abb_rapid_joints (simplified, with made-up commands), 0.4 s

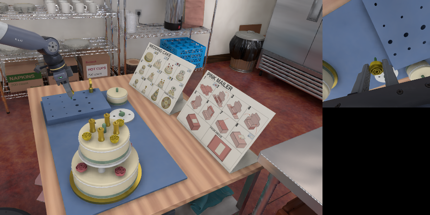R joints -22 27 88 -9 50 35, 534 172 952, 27 -3 -96, 14 99 1, 27. Torso joints 450. Base. Camera 410 -829 1502, 44 72 -53, 88 -47 9
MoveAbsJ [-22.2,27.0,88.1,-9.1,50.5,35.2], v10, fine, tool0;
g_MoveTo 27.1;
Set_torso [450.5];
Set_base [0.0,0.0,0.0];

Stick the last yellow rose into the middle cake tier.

MoveAbsJ [-14.9,24.7,86.9,-11.0,56.1,46.1], v200, fine, tool0;
g_MoveTo 0.0;
Set_base [-0.1,0.0,0.0];
